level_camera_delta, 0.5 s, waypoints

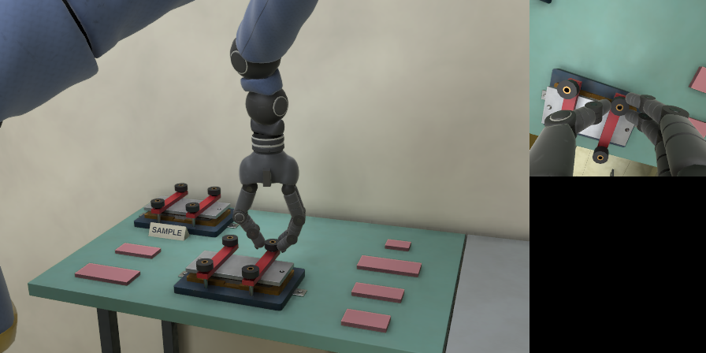R 0 499 1147, 1 100 0, 100 -1 -9, 23, tips 0 -23 177, 15 22 178, -15 23 178. Base. Camera 1376, -1 31 95, 100 2 0

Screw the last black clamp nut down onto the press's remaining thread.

R501501502501618500482t500512495i500490496m500489497 B500500500
